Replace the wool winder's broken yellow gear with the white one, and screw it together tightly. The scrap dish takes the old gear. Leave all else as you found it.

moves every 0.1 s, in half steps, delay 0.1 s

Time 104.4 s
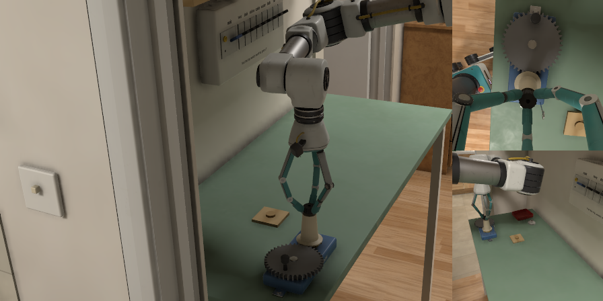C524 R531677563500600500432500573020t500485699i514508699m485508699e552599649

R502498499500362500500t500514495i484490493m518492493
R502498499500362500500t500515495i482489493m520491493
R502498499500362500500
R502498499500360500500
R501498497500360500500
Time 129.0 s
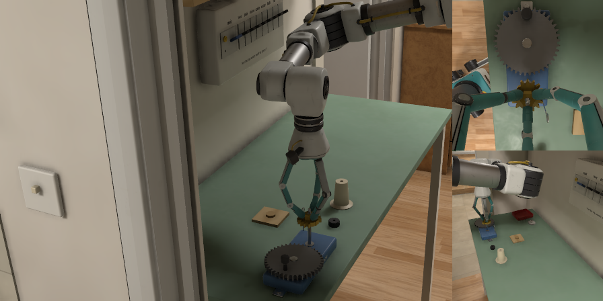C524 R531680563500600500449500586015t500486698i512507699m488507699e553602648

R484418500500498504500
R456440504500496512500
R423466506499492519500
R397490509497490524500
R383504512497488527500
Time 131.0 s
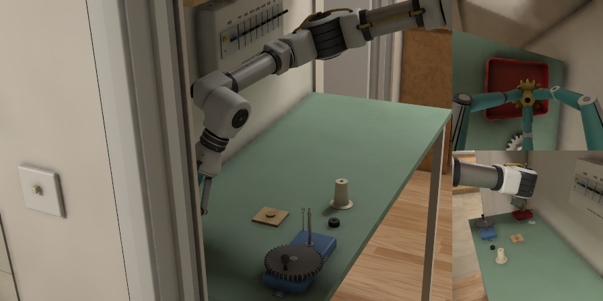C524 R456689570452587489438475575015t500486698i512507699m488507699e551605641

hold
R504498498
hold
R497506495502500495500
R486520487505500484500
R480534484505500477500
R482544485506500474500
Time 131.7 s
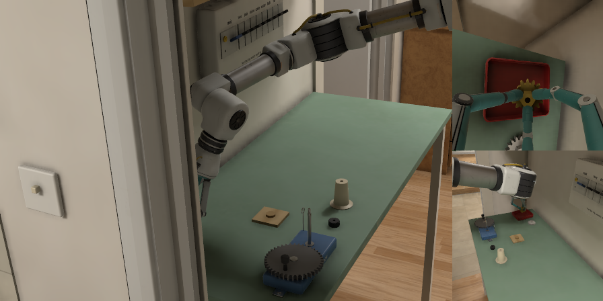C524 R455690570454588489437477574015t500486698i512507699m488507699e550606638

R493542492506500481500
R500534496503500489500
R504520500
R504510498
hold
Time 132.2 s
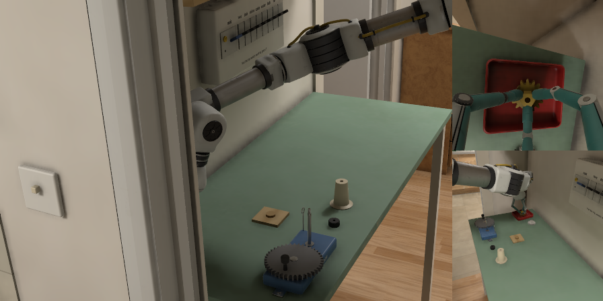C524 R453699568467594492435483574015t500486698i512507699m488507699e548608624

R502498499
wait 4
R504496498
hold
hold
hold
Rt500505499i493496498m507496498
R504496498t500499500i500500501m500500501
Ri501500500m499500500
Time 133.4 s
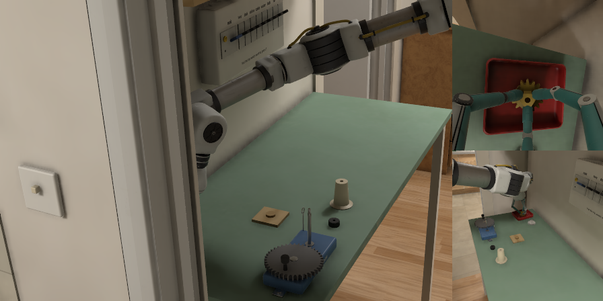C524 R453700568467594492435483574015t500486699i512507699m488507699e548609625

Rt500498500i501501500m499501500
R502496499t500498500i501501499m499501499
Rt500498500i502501500m498501500
Rt500496500i504502500m495503500
Rt500496500i504502500
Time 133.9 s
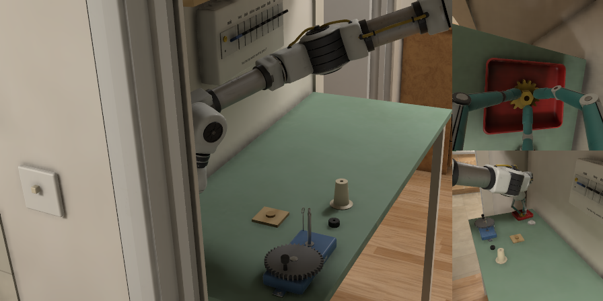C524 R453700568467594492435483574021t500482699i515508699m486508699e548609625

Ri503502500m496502500
hold
hold
R504496498t500499500
R505482497i501501500
R506460499t500499501
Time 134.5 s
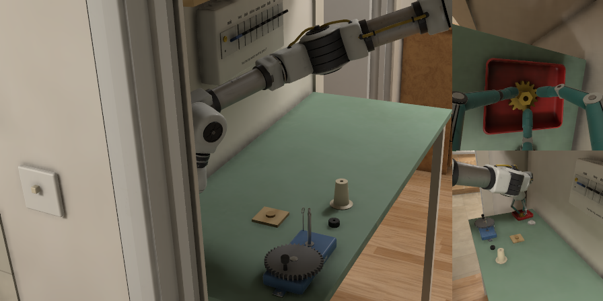C524 R453699568467594492435483574031t500478699i519511699m481511699e548609625

R510430501
R516404505
R527406524502500504500
R540436556502500508500
R549482585503500514500
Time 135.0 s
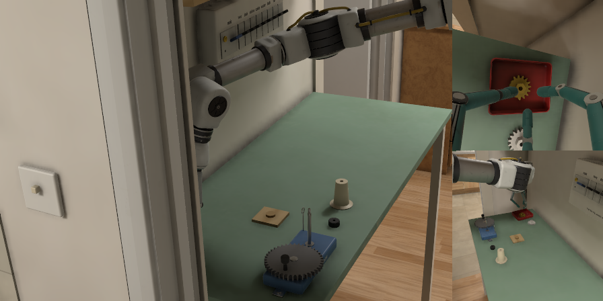C524 R456684570465593493435481574032t500477700i520511699m481511699e548602632

R555520600504500516500
R553542601504500516500
R550548596503502514500
R543544582502502512500
R534532561501500511500
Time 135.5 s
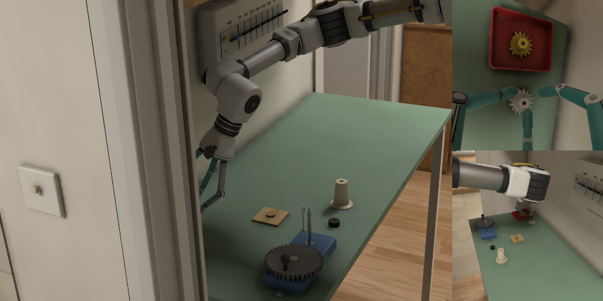C524 R466689592454589495438472574032t500477700i520511699m481511699e557602657

R523520538501500506500
R512508518502500504500
hold
hold
hold
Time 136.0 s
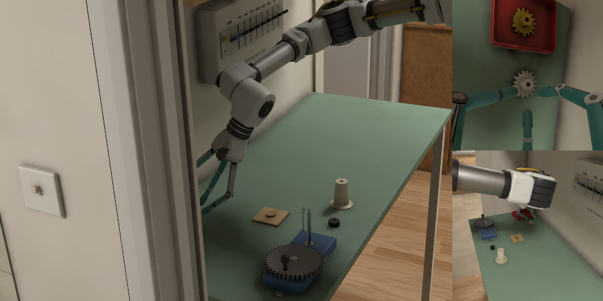C524 R469693599451587496440469573032t500477700i520512699m481511699e562603665

R488504495501500486500t500503500i499499501m502499501
R475510491502498471500t500504499i497498500m503498500
R460514485503498460500t500508497i491495497m509495497
R459518484501496456500t500502499i498499499m502499499
R465524485501496456500t500498501i501501501m498501501
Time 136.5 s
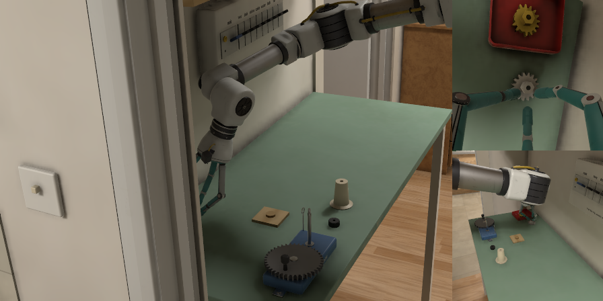C524 R465695598466594497435479572019t500484698i514508698m487508698e558604657

R475530488499496462500
R489532492500498475500
R498528496
R503516501
hold
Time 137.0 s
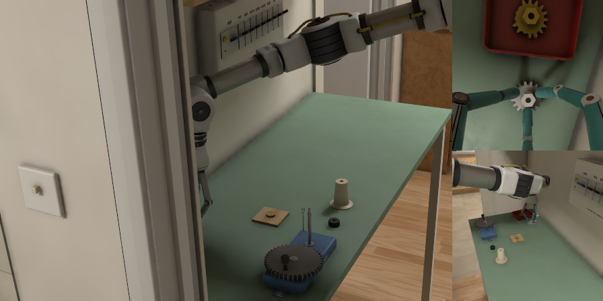C524 R462702596487599496430494571027t500480700i517510700m483510700e550607637

hold
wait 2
Rm499501500
Rt500505500i496497500m504498500
R502498499
R502498499t500505500i496497500
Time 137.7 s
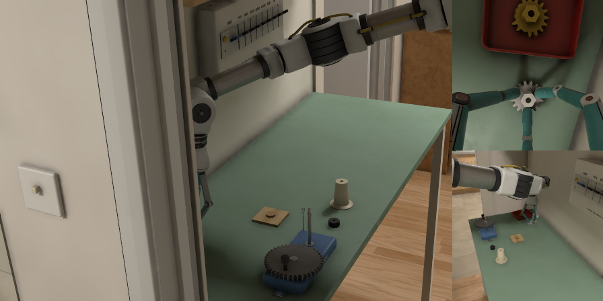C524 R462703596486599496430493571022t500483700i515509700m485508699e550607637

Rt500501500i499499500m501500500
Rt500504498i494497497m505497498
Rt500508497i489494495m510494496
Rt500509497i487493495m512493496
Rt500509497i487493495m513493495
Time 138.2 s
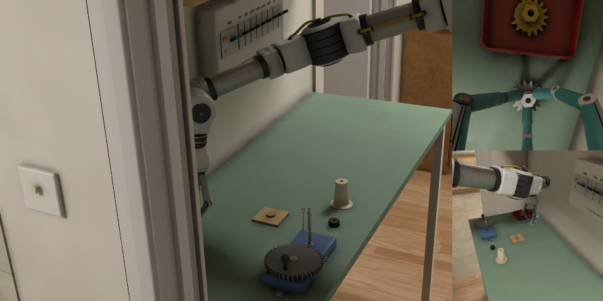C524 R462703596487599496430493571016t500486699i513507699m487507699e550607636

hold
Rt500507497i489494496m511495496
Rt500505498i491495497m508496497
Rt500505499
R504482498
R507454496i491496497
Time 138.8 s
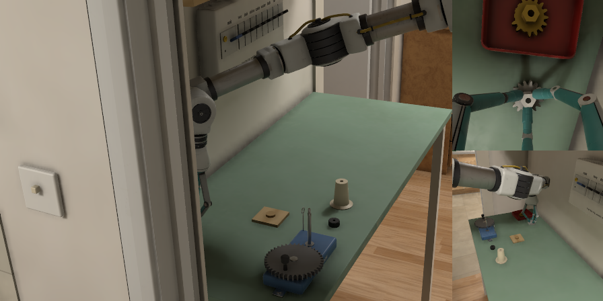C524 R462703596486599496430493571016t500486699i513507699m487507699e550607636

R520424491498502505500
R546406479496506514500
R574406468493510520500
R601418456489514526500t500507498i490494497m510495497
R616430450487516530500t500508497i488494496m512494496
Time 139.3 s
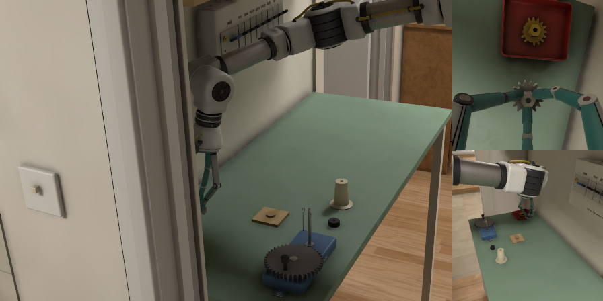C524 R468689593480598495433490573016t500486699i513507699m487507699e553601650

R624440443486516528500t500509497i487493495m513493495
R625442441489516522500
R623446437492518514500t500507498i488493496m512494496
R620452436496518505500t500506498i490494496m510494496
R620458436499520494500t500507498i488494496m512494496
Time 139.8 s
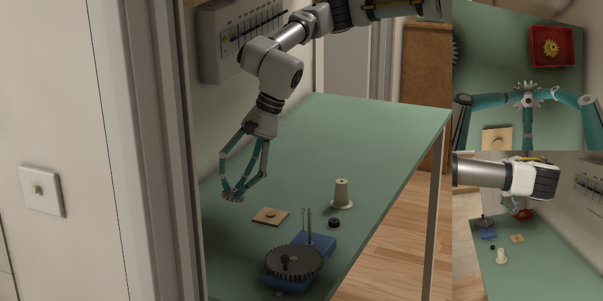C524 R494674581459591491446484583015t500487699i513507699m487507699e561596666

R620460436504520482500t500506498i490495496m510494496
R619464434505520472500t500507498i488494496m512494496
R615472435508518464500t500508497i487493495m513493495
R614482437507518459500
R596498447508516464500
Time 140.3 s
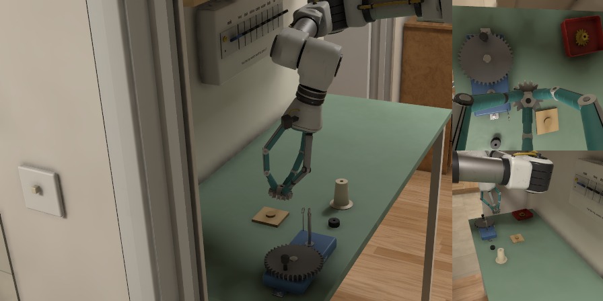C524 R520667568473596498457490590015t500487698i513507699m487507699e556594658

R565522464505512477500t500505499i491495497m509496497
R533534482
R513528495
R505510497499500498500
hold
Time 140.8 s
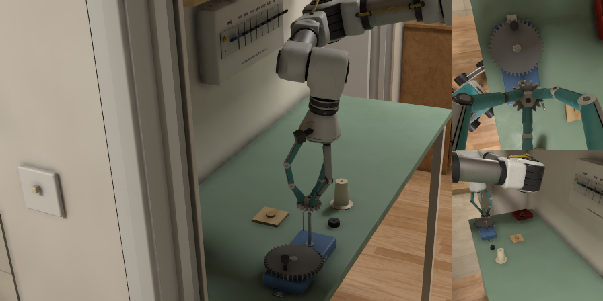C524 R532672563486599502461493592016t500486699i513507699m487507699e552598649

hold
hold
R502498499
hold
R502500499
hold
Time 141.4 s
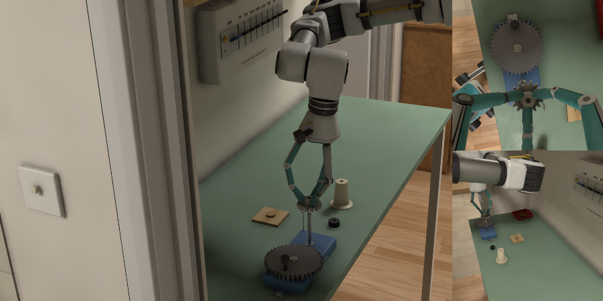C524 R532672563487599502461493592016t500486699i513507699m487507699e552598649

hold
hold
R502506499
R502514499501500497500
R502522499
R501526497
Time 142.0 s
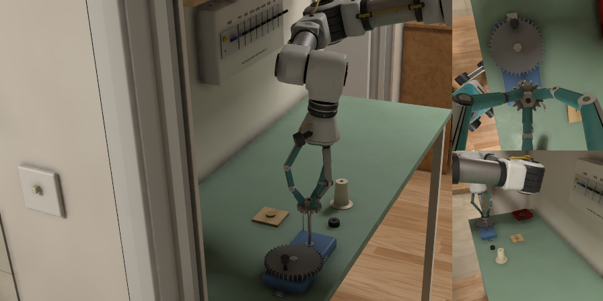C524 R532673563487599502461493592016t500486699i513507699m487507699e552598649

R501534497
R504546498
R504560498
R502568499
R502564499
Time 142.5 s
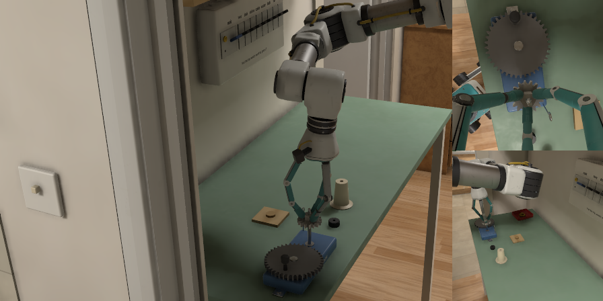C524 R532683563489599502461494592016t500486699i513507699m487507699e553603649

R502554499
R502532499
hold
hold
hold
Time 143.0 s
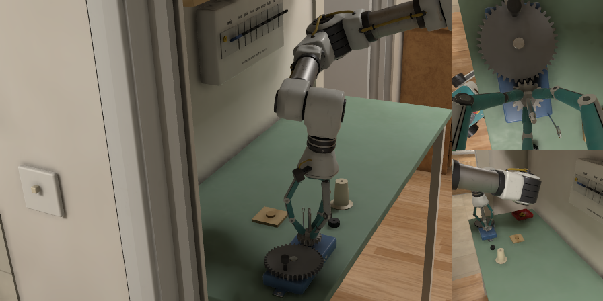C524 R532692563488599502461494592016t500486699i513507699m487507699e554608648

hold
R501504497
R501508497
R504512498
R504512498
R504512498
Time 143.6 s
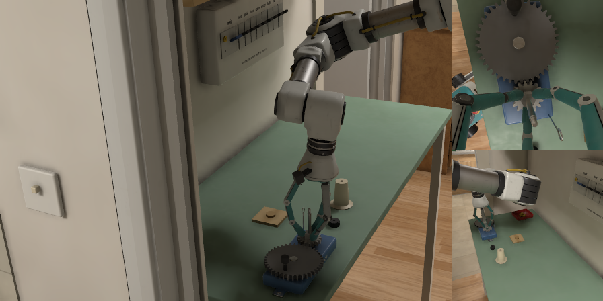C524 R532694563488599502461494592016t500486699i513507699m487507699e554608648

R501508497
R501504497
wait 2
R502498499t500503499i495498499m505497498
Rt500501500i499500500m501499500
R502496499t500499500i501500500m499500500
R502492499t500498500i501501500m499501500
R502470499t500498500i502501500m498501500
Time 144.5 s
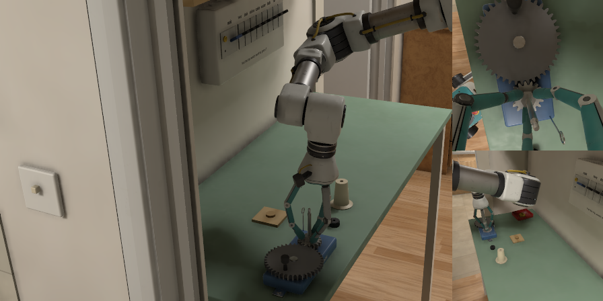C524 R532695563488599502461494592018t500486699i514508699m486508699e555609648

R503442496t500497500m498502500
R503410496t500492500i506504500m494504500
R504390500t500487500i510506500m489506500e489442513
R512390521499498498500t500488500i510506500m490506500e499440532
R523406547500492496500i507504500
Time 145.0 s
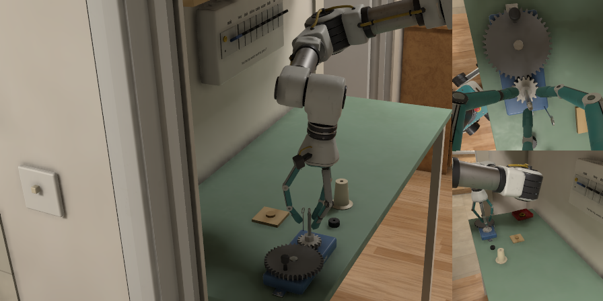C524 R532683563488599502461494592035t500476699i520512699m479512699e553603649

R539444579502488495500
R549480601501484493500
R554506614501482493500
R555514616500482491500
R556514615501482493500
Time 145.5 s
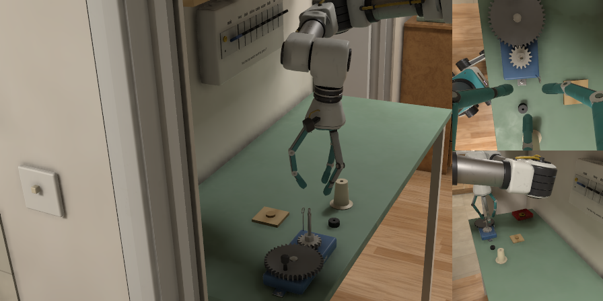C524 R539672579491600500453495588049t500469699i527515700m473516699e561596666

R555514613502482492500
R555514613502482492500
R553516613502482492500
R552528606501482493500
R546540591501484493500
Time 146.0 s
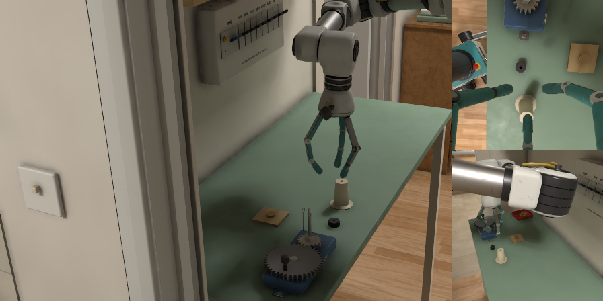C524 R551675605497600500441498581050t500469699i527515700m473516699e581594688

R531550561
R516550530
R505536509
hold
hold
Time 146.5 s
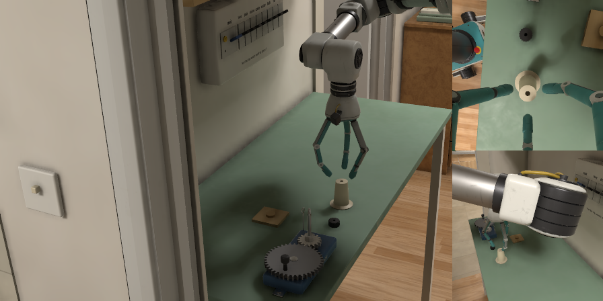C524 R557685618500600500436500577050t500469699i527515700m473516699e594595696

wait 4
R503498496
hold
hold
R501516497
R502536499
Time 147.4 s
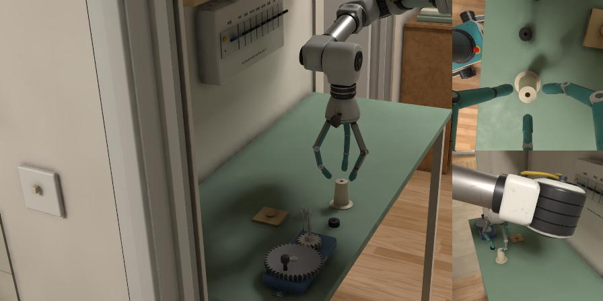C524 R557686618500600500436500577050t500469699i527515700m473516699e594595696

R504550498e501514497
R504552498e498510496
R502542499e502510499
R501532497e502510499
R503518496
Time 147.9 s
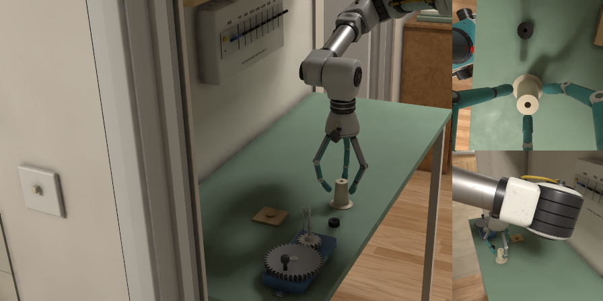C524 R557696618500600500436500577050t500469699i527515700m473516699e593597695

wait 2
R502498499
hold
Rt500502500i497499500m502499500
Rt500507500i493496500m507496500
Rt500511500i489494500m510494500
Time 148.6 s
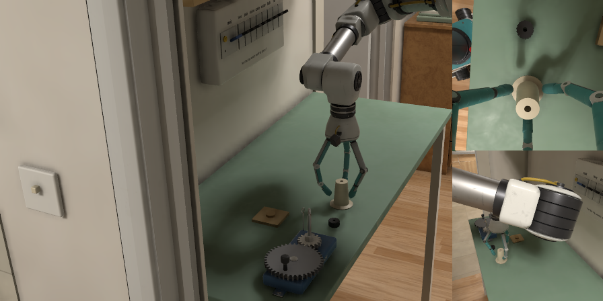C524 R557698618500600500436500577049t500469699i527515700m473516699e593599694

R502498499t500501500i498499500m501499500
Rt500505499i493496498m506496498
Rt500509497i487493495m512493496
Rt500515496i482489494m518490494
hold
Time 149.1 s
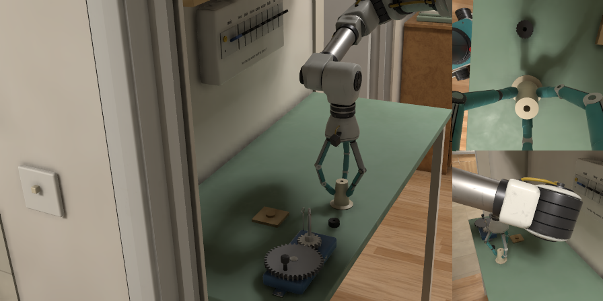C524 R557698618500600500436500577029t500478699i517510699m482510698e593599694

Rm516491495
hold
hold
R502470495
R499442489
R488414470500502500500
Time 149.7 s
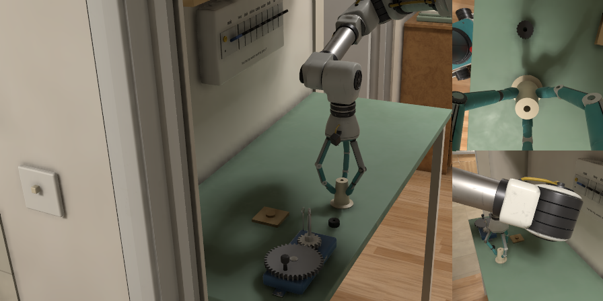C524 R557696618500600500436500577028t500479698i517510699m482510698e593598694

R476408445500504500500
R464416417500506500500
R454430400500506500500
R451442390502506499500
R449446387500506500500e405496415
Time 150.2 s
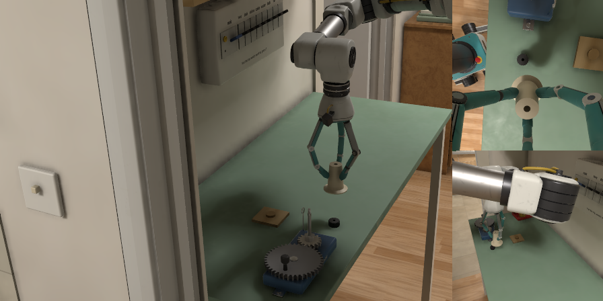C524 R550679604500600500438500579028t500479698i517510699m482510698e582596688

R451448386500506500500e411490412
R451446386498506501500e419486410
R452446387500506500500
R450448388500506500500
R452456392501506502500
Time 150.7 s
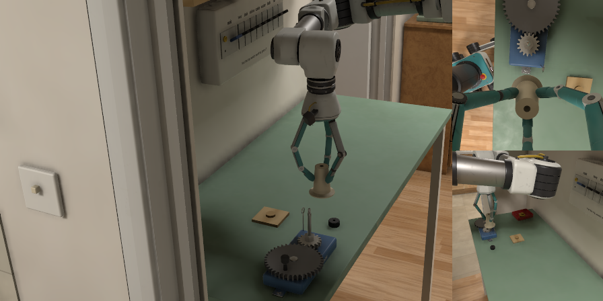C524 R539668580501600500442500581028t500479698i517510699m482510698e561594667

R455468397499506503500
R468496426
R483520457
R496528484
hold
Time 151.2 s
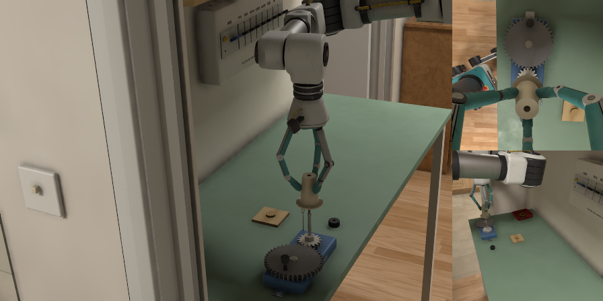C524 R531666563500600500445500583028t500479698i517510699m482510698e551593650

hold
hold
hold
R504508498502500499500
R504520498
R504528498504502500500
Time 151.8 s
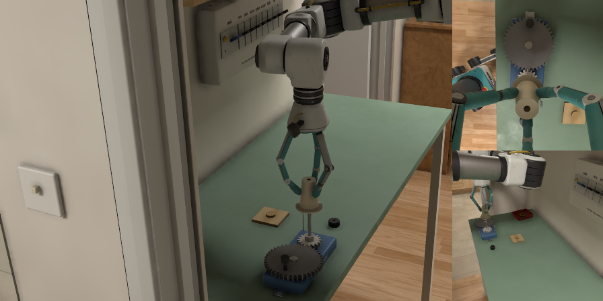C524 R531667563500600500445500583028t500479698i517510699m482510698e551594649

R503528496
R503528496
R504530498500500500500
R502540499
R502550499
